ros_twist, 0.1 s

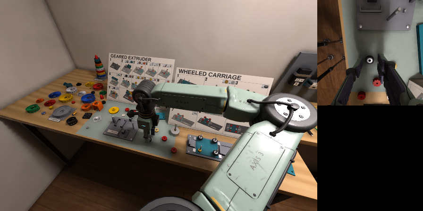R 561 150 37, 0 0 -100, 100 -2 0, 36. Base. Camera 238 21 522, 73 18 -65, 24 -97 0

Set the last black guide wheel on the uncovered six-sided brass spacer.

twist: {linear: {x: 0.002, y: -0.006, z: -0.058}, angular: {x: 0.00, y: 0.00, z: 0.00}}
gripper: {position: 0.036}
cmd_vel: {linear: {x: 0.000, y: 0.000}, angular: {z: 0.00}}
